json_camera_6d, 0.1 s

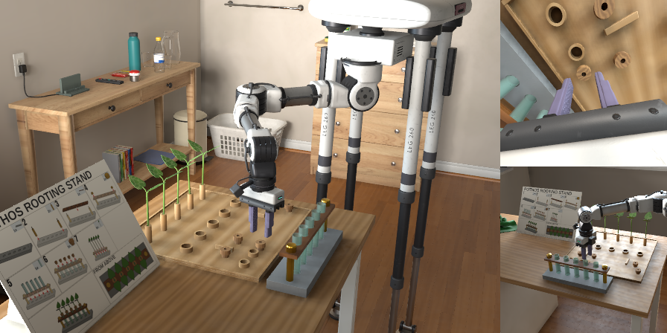R 28 166 1571, -2 94 34, -79 -23 56, 37. Base. Camera 775, 2 -94 -35
{"arm": {"position": [0.028, 0.166, 1.571], "rotation": [-0.606, 0.262, -0.751, -0.795, -0.225, 0.563], "gripper": 0.037}, "base": [0.000, 0.000, 0.000]}

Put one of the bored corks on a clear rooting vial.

{"arm": {"position": [0.029, 0.190, 1.579], "rotation": [-0.607, 0.262, -0.751, -0.794, -0.226, 0.564], "gripper": 0.037}, "base": [0.000, 0.000, 0.000]}
